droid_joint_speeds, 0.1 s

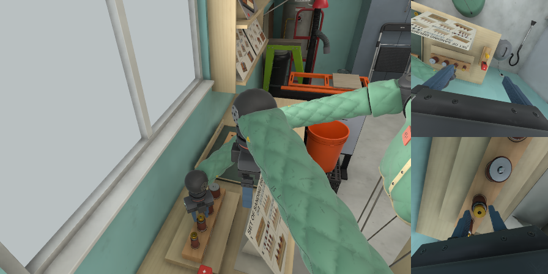R joints 67 10 -80 75 -114 89 117, 834 133 150, 0 0 -100, -81 -59 0, 41. L joints 105 64 -83 121 106 -104 60, 619 319 583, 0 0 -100, 0 100 0, 110. Torso joints 864. Base. Camera 581 770 1058, 25 -77 -59, -96 -26 -6

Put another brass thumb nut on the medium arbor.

[0.06, 0.05, 0.03, 0.09, 0.05, 0.07, -0.06, 0.63, 0.00, 0.00, 0.00, 0.00, 0.00, 0.00, 0.00, 0.00, 0.000, 0.000, 0.000, 0.00]
